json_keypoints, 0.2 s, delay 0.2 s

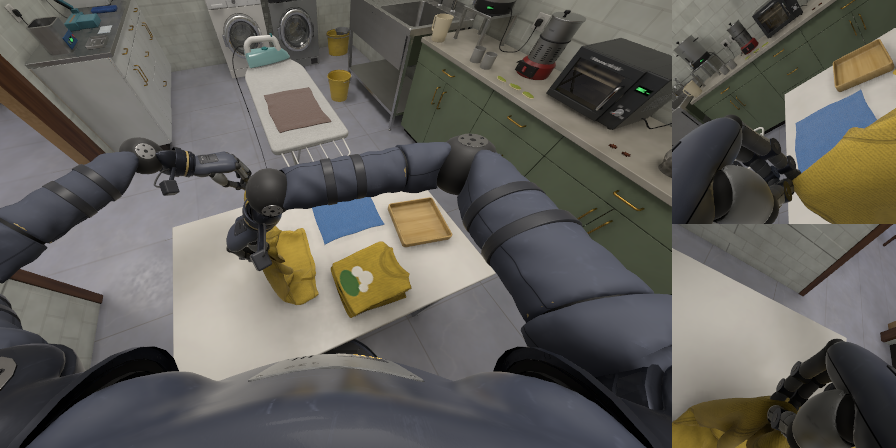R 340 173 265, 6 -16 -99, -7 98 -16, 0, tips 18 45 122, 21 60 126, 4 56 125, -13 51 122, -28 53 109. L 547 259 267, 9 -24 -97, -51 82 -25, 0, tips 14 -50 121, 24 -56 126, 4 -52 124, -13 -49 122, -28 -50 109. Base. Head 0 57. Camera 120 0 743, 54 0 -84, 0 -100 0
{"right": {"points": [333.3, 192.5, 382.9, 341.2, 163.5, 266.3, 339.8, 183.2, 263.0], "thumb": [17.9, 45.0, 122.1], "index": [20.5, 59.8, 126.2], "middle": [3.8, 55.8, 124.6], "ring": [-12.9, 51.0, 122.0], "little": [-27.9, 53.3, 109.4]}, "left": {"points": [536.1, 287.9, 383.4, 541.4, 267.0, 264.9, 551.7, 250.6, 270.0], "thumb": [14.2, -49.8, 120.6], "index": [24.3, -56.4, 126.0], "middle": [4.0, -51.7, 124.1], "ring": [-13.0, -48.8, 122.0], "little": [-27.6, -50.5, 109.4]}, "base": [0.0, 0.0, 0.000], "head": [0.001, 0.999]}

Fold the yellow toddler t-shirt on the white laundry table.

{"right": {"points": [329.5, 198.7, 376.8, 337.5, 169.5, 260.3, 336.0, 189.5, 256.9], "thumb": [18.9, 67.0, 111.0], "index": [19.8, 41.0, 118.9], "middle": [4.4, 48.7, 121.2], "ring": [-12.9, 51.4, 122.0], "little": [-27.7, 54.2, 109.4]}, "left": {"points": [533.5, 294.0, 378.3, 539.9, 273.6, 259.8, 550.5, 257.0, 264.9], "thumb": [18.5, -67.6, 111.1], "index": [20.0, -38.6, 118.3], "middle": [4.1, -47.0, 121.5], "ring": [-13.0, -49.2, 122.1], "little": [-27.6, -50.4, 109.4]}, "head": [-0.002, 0.999]}
